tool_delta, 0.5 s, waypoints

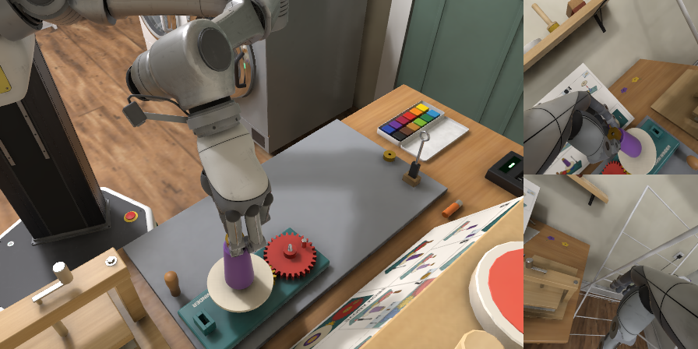R -491 361 277, 0 100 0, 27 0 -96, 104, tips 9 -10 133, 25 112 135, 7 113 135, -11 113 131. L -49 467 351, 1 100 0, -47 0 88, 14, tips 16 -35 134, 27 -68 136, 6 -64 134, -11 -46 60. Camera 651, -2 71 70, 100 3 0

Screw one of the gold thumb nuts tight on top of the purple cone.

R499500500500500500500 L504500500500501544486t502468486i496521492m500508496r500499500
